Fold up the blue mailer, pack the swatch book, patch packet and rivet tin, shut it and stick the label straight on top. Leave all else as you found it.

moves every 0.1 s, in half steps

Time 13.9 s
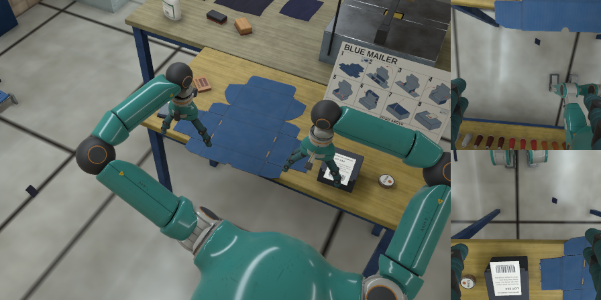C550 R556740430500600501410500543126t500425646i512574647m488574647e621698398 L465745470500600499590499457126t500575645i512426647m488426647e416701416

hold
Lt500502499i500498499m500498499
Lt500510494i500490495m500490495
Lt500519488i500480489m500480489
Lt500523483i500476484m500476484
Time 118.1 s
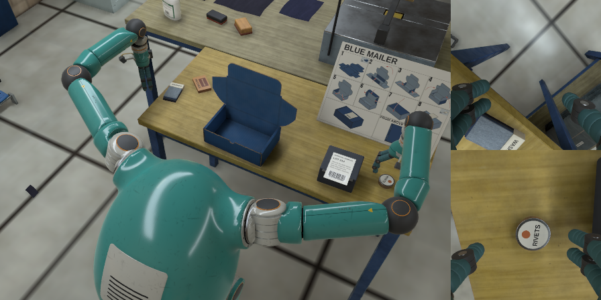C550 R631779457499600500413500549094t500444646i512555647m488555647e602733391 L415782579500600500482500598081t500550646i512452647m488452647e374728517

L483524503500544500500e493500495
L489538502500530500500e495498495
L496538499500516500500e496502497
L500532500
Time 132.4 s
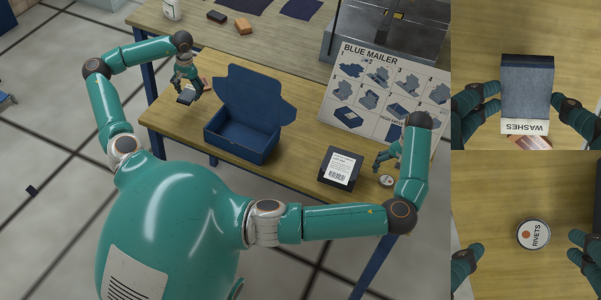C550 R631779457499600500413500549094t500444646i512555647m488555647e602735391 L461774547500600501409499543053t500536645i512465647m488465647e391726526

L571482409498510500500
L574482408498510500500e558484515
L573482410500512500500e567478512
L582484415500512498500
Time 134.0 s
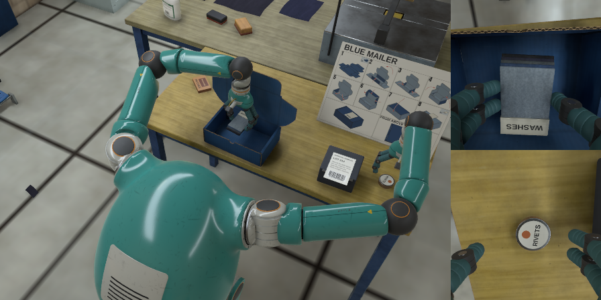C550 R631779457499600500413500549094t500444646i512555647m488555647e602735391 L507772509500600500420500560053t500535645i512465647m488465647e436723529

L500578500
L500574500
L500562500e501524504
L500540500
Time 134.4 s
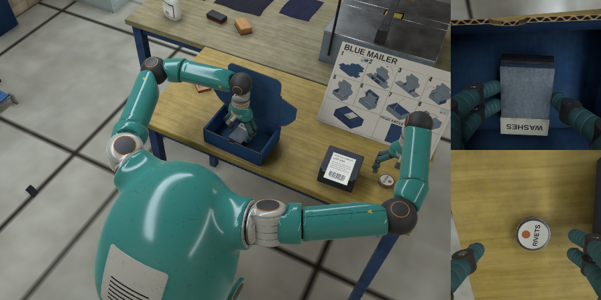C550 R631779457499600500413500549094t500444646i512555647m488555647e602735391 L507788509500600500420500560053t500535645i512465647m488465647e436731531

L500522500
hold
hold
hold
Lt500492499i500507499m500507499
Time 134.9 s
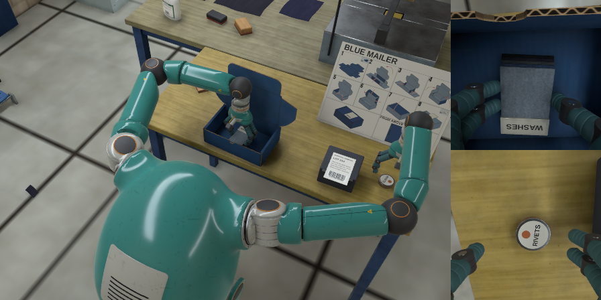C550 R631779457499600500413500549094t500444646i512555647m488555647e602735391 L507791508500600500420500560053t500536645i512465647m488465647e436732531

L500492500t500497500i500503500m500502500
L500472500t500501500i500499500m500499500
L500446500t500502500i500498500m500498500
L498420498t500503500i500496500m500497500
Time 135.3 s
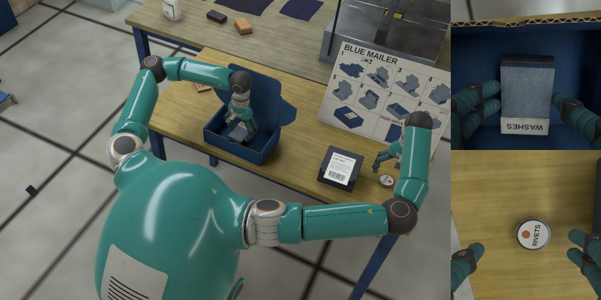C550 R631779457499600500413500549094t500444646i512555647m488555647e602735391 L507782509500600500420500560057t500538646i512463647m488464647e435729531

L492408499500502500500t500504500i500496500m500496500
L467426514500522500500t500511500i500489500m500488500
L441452534500544500500t500512500i500488500m500488500
L419484555500562502500
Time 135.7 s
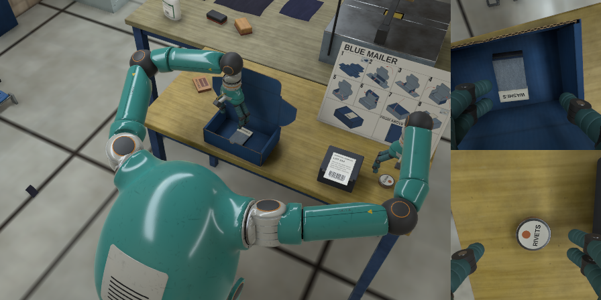C550 R631779457499600500413500549094t500444646i512555647m488555647e602735391 L498768513501600500435500576079t500549646i512453647m488453647e428723530

L407506565500572502500
L402514568500576502500
L402516570502578500500
L411516575502582500500e407512485
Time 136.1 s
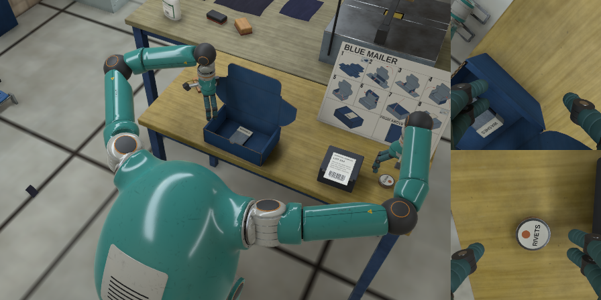C550 R631779457499600500413500549094t500444646i512555647m488555647e602735391 L479771527501600500480500598084t500551646i512450647m488451647e406728530

L424516586502584502500
L450516599500586502500
L472518609500586502500
L493518617502584502500
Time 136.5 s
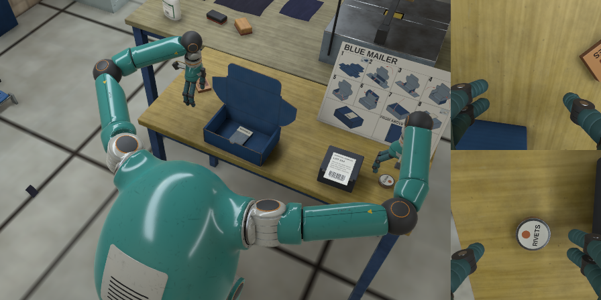C550 R631779457499600500413500549094t500444646i512555647m488555647e602735391 L467775551500600499549500587084t500551646i512450647m488451647e397731529

L507516617502580500500
L514516616502578500500
L514516614502576500500
L513514596502566500500
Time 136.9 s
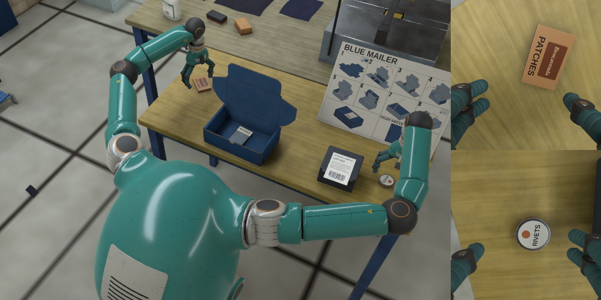C550 R631779457500600500413500549094t500444646i512555647m488555647e602735391 L469778576500600499588500547084t500551646i512450647m488451647e409735532

L511510575502552500500
L509504542502530500500
L506502513
hold
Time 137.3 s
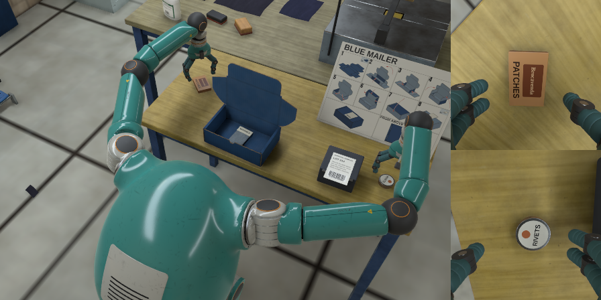C550 R631779457500600500413500549094t500444646i512555647m488555647e602735391 L471779584500600499595500530084t500551646i512450647m488451647e418735533

hold
hold
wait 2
L502498498
hold
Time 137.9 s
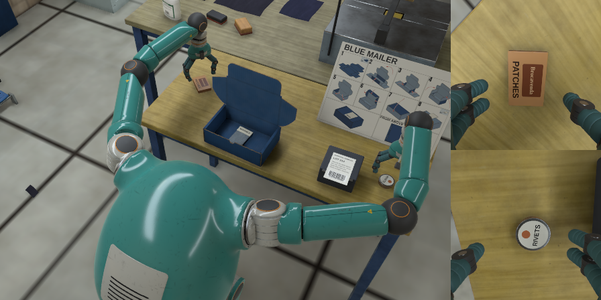C550 R631779457499600500413500549094t500444646i512555647m488555647e602735391 L471779584500600500595500530084t500551646i512450647m488451647e418735533

hold
hold
L502514502t500497500m500501500
L501528504t500493500i500503500m500503500
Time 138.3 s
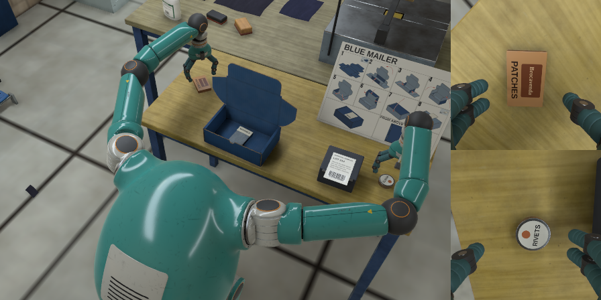C550 R631779457499600500413500549094t500444646i512555647m488555647e602735391 L471781584500600500595500530082t500550646i512450647m488451647e418735533

L499540504500498500500t500496500i500502500
L497546504i500501500m500502500
L499542506500498500500t500495500i500504500m500504500
L499532504500498500500t500501500i500502500m500501500
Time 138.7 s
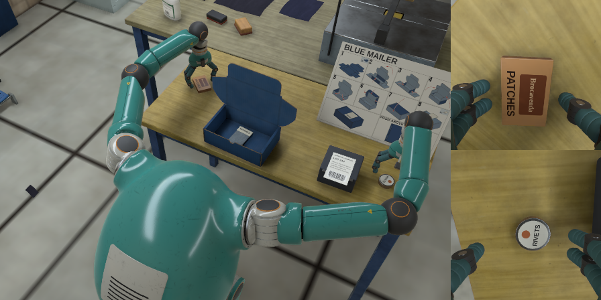C550 R631779457499600500413500549094t500444646i512555647m488555647e602735391 L471790585500600500595500531074t500544646i512453647m488454647e418740533

L500516502t500499500i500502500m500503500
Lt500503500m500499500
L500500500
hold
Lt500497500i500504500m500504500
Lt500496500m500505500
Lt500496500i500504500m500505500
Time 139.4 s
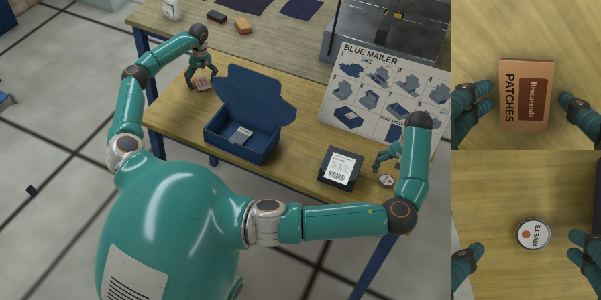C550 R631779457499600500413500549094t500444646i512555647m488555647e602735391 L471791585500600500595500532071t500545646i512456647m488457647e418741533

Lt500496500i500505500m500505500
Lt500496500i500505500m500505500
Lt500496500i500505500m500505500
Lt500495500i500505500m500505500
Lt500495500i500505500m500505500
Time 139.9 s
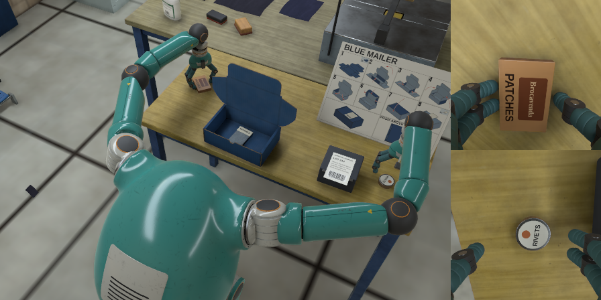C550 R631779457499600500413500549094t500444646i512555647m488555647e602735391 L471791585500600500595500532061t500540646i512461647m488463647e418741533

Lt500495500i500505500m500505500
Lt500495500i500505500m500505500
Lt500500499i500505500m500500499
Lt500499500i500501500m500501500
Lt500494499i500503499m500504499
Lt500489498i500506499m500508499
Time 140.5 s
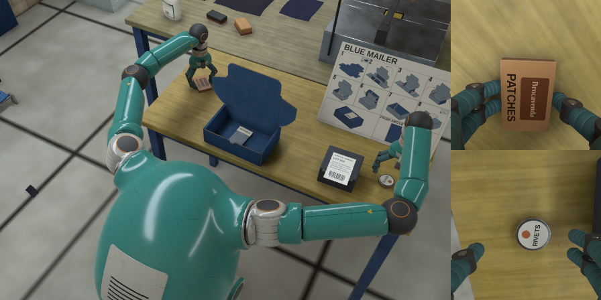C550 R631779457499600500413500549094t500444646i512555647m488555647e602735391 L471791585500600500595500532053t500536646i512466647m488466647e418741533

Lt500487497i500508498m500510498
hold
Li500509498
Lt500489498
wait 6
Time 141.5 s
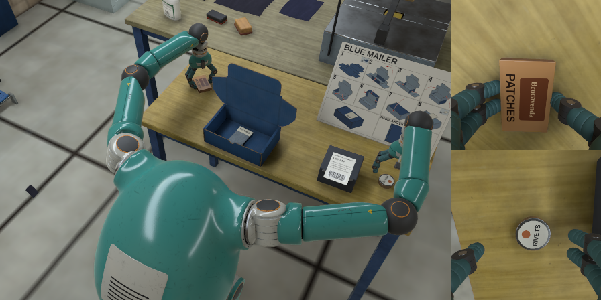C550 R631779457499600500413500549094t500444646i512555647m488555647e602735391 L471791585500600500595500532051t500534645i512466646m488467646e418741533

L498472500
L497444493500496500500
L496432465500478500500
L494436432500456500500e446468492
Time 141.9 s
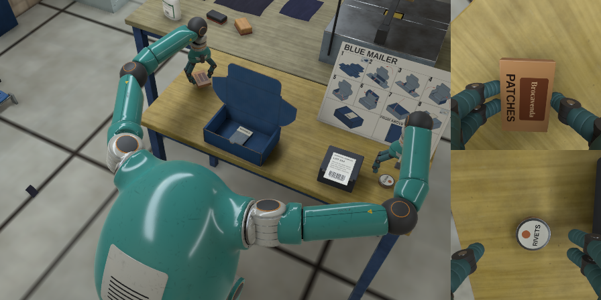C550 R631779457499600500413500549094t500444646i512555647m488555647e602735391 L471782582500600500592500538051t500534645i512466646m488467646e415737533

L489450403500438500500e429472487
L486466386500428500500e426480485
L485474379500424500500e432480482
L487474378498422500500
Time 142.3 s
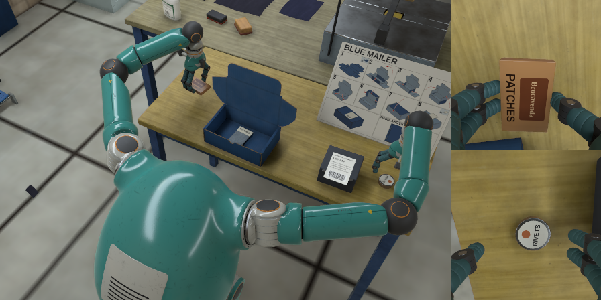C550 R631779457499600500413500549094t500444646i512555647m488555647e602735391 L468774562500600501568499574051t500534645i512466646m488467646e400731530

L494478377498420500500
L507478379498416500500
L536482389496414497500e515466497
L564488404496414497500e552462505
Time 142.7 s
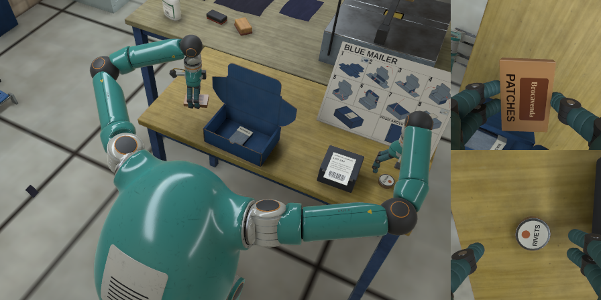C550 R631778457500600500413500549094t500444646i512555647m488555647e602735391 L470768533500600501505499600051t500534645i512466646m488467646e397725527

L590492419498418500500
L604496429498420500500
L609498436498422500500
L608498440498424498500
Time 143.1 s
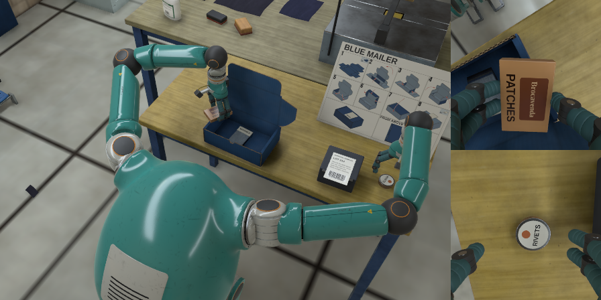C550 R631779457500600500413500549094t500444646i512555647m488555647e602735391 L488767518499600501453499588051t500534645i512466646m488467646e418721530

L592500450498436498500
L570500460498450498500e570482486
L536500478500470498500
L511498494
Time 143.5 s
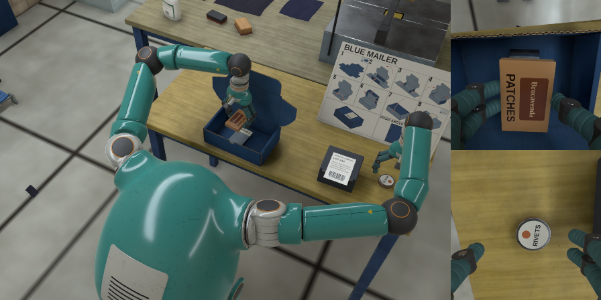C550 R631779457499600500413500549094t500444646i512555647m488555647e602735391 L505767508499600500420499560051t500534645i512466646m488467646e434717528

hold
hold
L500518500
L500540500
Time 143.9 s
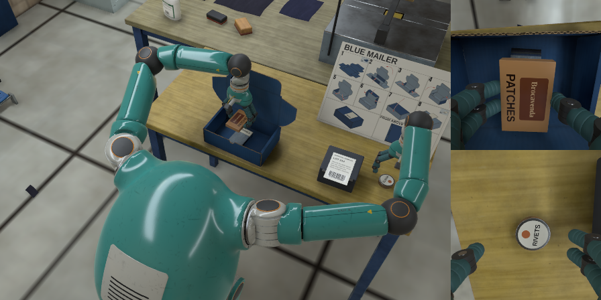C550 R631779457499600500413500549094t500444646i512555647m488555647e602735391 L506769508500600501419500559051t500534645i512466646m488467646e434718528

L500562500
L502572500
L500566500
L500550500
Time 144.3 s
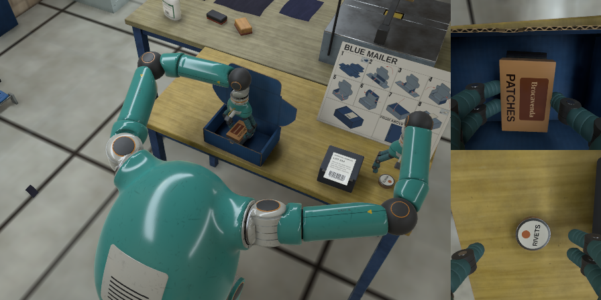C550 R631779457499600500413500549094t500444646i512555647m488555647e602735391 L506783508500600500419500559051t500534645i512466646m488467646e434725530

L500532500
L500518500
L500506500
L500502500
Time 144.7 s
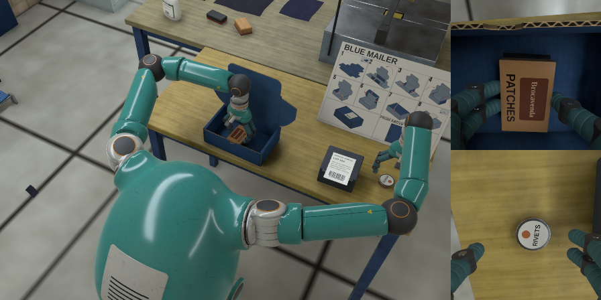C550 R631779457499600500413500549094t500444646i512555647m488555647e602735391 L506787508500600500419500559051t500534645i512466646m488467646e435728530

hold
hold
R493512507t500505500i500496500m500497500 L500498500t500492499i500506499m500507499
R486526512t500506500i500495500m500496500 L500492500t500497500i500502500m500502500
R486538508m500496500 L500472500t500501500i500499500m500499500
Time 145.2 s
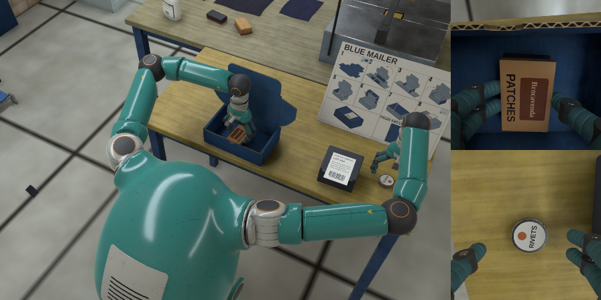C550 R630780458499600500413500549090t500446646i512553647m488554647e602736391 L506787508500600500419500559051t500535645i512466646m488467646e435727530

R493544503i500495500m500496500 L500450500t500502500i500498500m500498500
R498538500i500496500m500496500 L498424498t500503500i500497500m500497500
R500528500t500501500m500496500 L492410499501504496500t500504500i500496500m500496500
R500514498t500502500 L477406512510518477500t500505500i500495500m500495500
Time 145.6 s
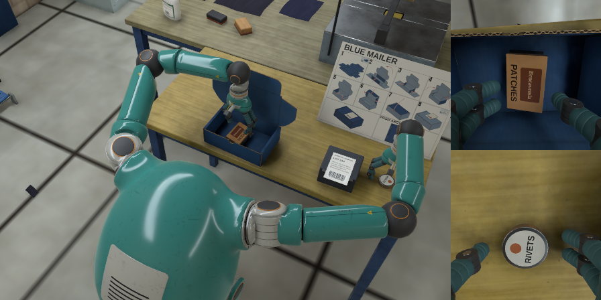C550 R629789459500600500413500549081t500450646i512548647m488549647e603738390 L505772508502600501420501560058t500538646i512463646m488464646e433720529

R500504500i500497500m500498500 L462416530518534458500
Rt500508500i500492500m500493500 L452424542524546445500t500502500
Rt500515499i500488499m500488499 L448434550527550442500e326514483
L448440552527550440500m500499500e326524463
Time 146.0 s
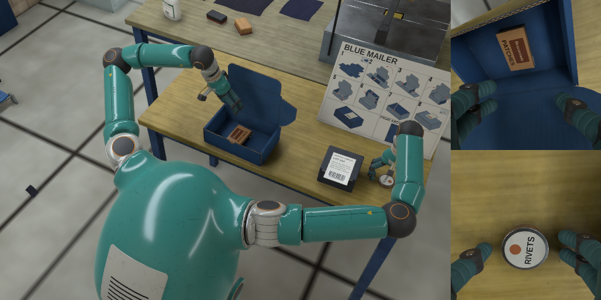C550 R629789459500600500413500549070t500455646i512541646m488543646e603738390 L497755516540591510446515583065t500542645i512460646m488460646e403719527

Rt500508499i500497500m500495500 L450442550525550441500e333528444
Rt500500501i500503501m500502501 L453448544524546447500e364518433
Rt500496501i500506501m500504501 L460454540521540451500e392516434
Rt500494501i500507501m500506501 L469458539521538453500e423512443
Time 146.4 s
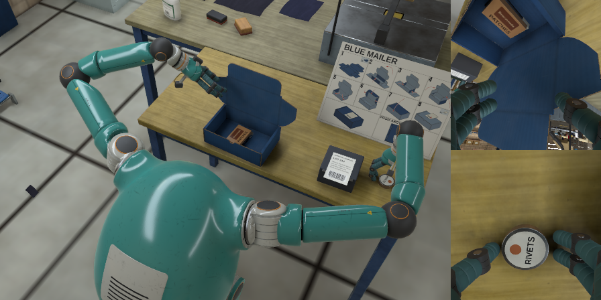C550 R629789459500600500413500549059t500462645i512538646m488538646e603738390 L489744525573568504480516597065t500542645i512460646m488460646e372724514

Rt500493500m500506500 L482468544520538457500e455512466
Ri500504500 L492474545520536459500e480520488
Rt500496500i500504500m500504500 L500480547520534459500e500534510
L510490548517532460500e519556532
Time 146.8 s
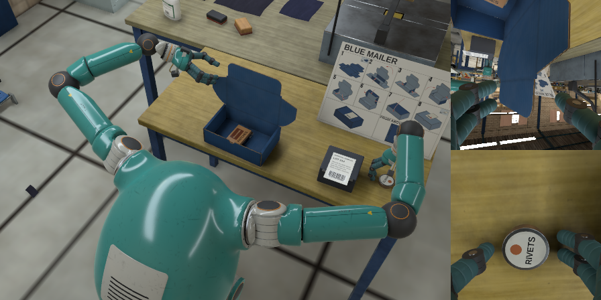C550 R629789459499600500413499549070t500456646i512542647m488544647e603738390 L486736534591541490509503600065t500542645i512460646m488460646e366729511

L517498544514526468500e528558538
Rt500498500 L512500524507514481500
Rm500502500
hold
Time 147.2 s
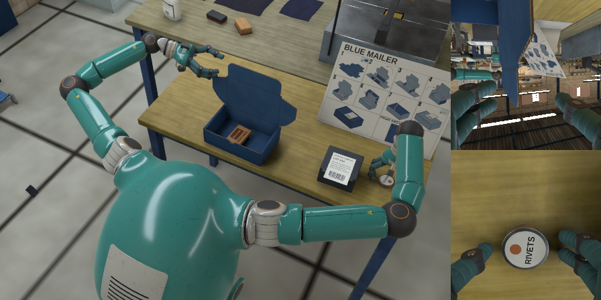C550 R629789459499600500413499549074t500454646i512544647m488545647e603737390 L488734541595524479524492597065t500542645i512460646m488460646e370737516

Ri500502500 L500502498
Rt500510500i500489500m500489500
Rt500514499i500486499m500486499
Rt500517498i500483499m500484499
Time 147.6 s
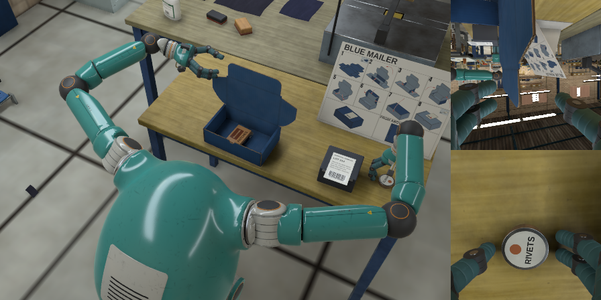C550 R629789459500600500413500549067t500457646i512541647m488541647e603738390 L488734541595524479524492597065t500542645i512460646m488460646e370737516

Rt500513498i500488499m500489499
Rt500511498i500491499m500491499
Rt500509499i500490499m500492499
Rt500509499
Rm500493499
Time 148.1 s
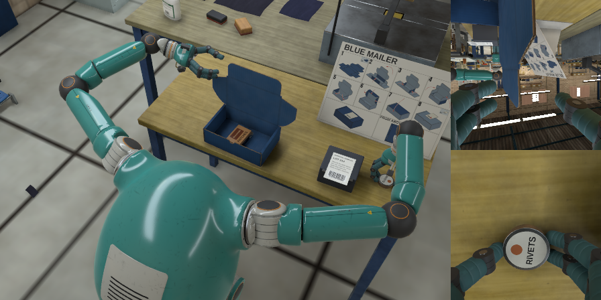C550 R629789459500600500413500549044t500469645i512530646m488529646e603738390 L488734541595524479524492597065t500542645i512460646m488460646e370737516

Rt500510498i500490498m500493499
R502494498
R502468500
R491438503
R466418508
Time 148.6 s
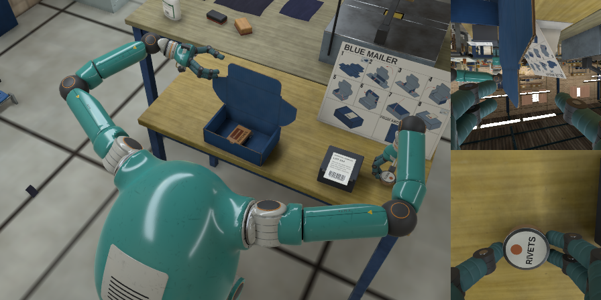C550 R628783459499600500413500549044t500469645i512529646m488529646e602736391 L488734541595524479524492597065t500542645i512460646m488460646e370737516

R440414516
R417420522
R402430525e496478520
R395438528e497482530
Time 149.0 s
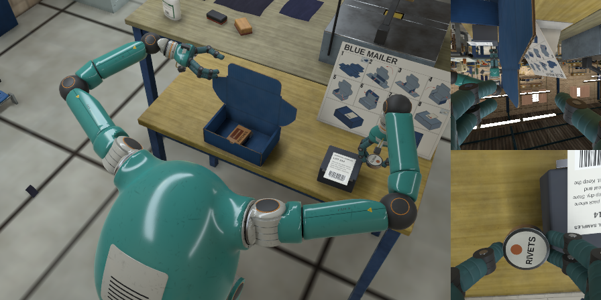C550 R614767463500600500413500549044t500469645i512529646m488529646e602732394 L488734541595524479524492597065t500542645i512460646m488460646e370737516

R393450532e497486542
R389468539500502500500e494480546
R387482543e490476553
R386498547e489484561
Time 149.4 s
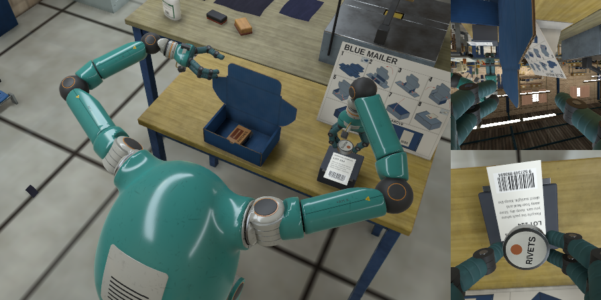C550 R587758471501600500413501550044t500469645i512529646m488529646e600727404 L488734541595524479524492597065t500542645i512460646m488460646e370737516

R388508549e484482568
R388510549e481488574
R390510549500502502500e475494581
R390510549e468496586
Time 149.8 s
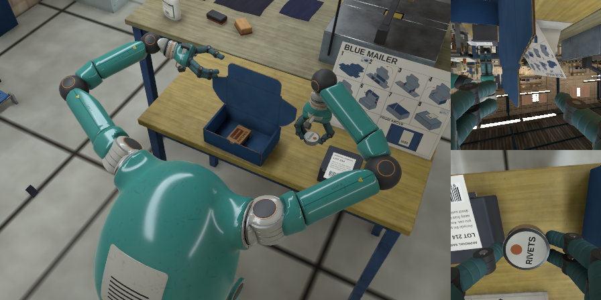C550 R563760483500600500414500550044t500469645i512529646m488529646e596725421 L488734541595524479524492597065t500542645i512460646m488460646e370737516

R390512549e462498587
R388510549e454496587
R388512549
R388512549500502500500
